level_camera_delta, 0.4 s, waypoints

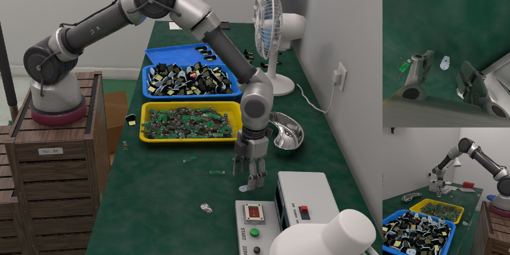R 182 792 1021, -1 100 0, 47 0 -88, 64. Camera 1587, 1 52 85, 100 -2 0

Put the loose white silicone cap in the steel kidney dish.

R498533502500498500478
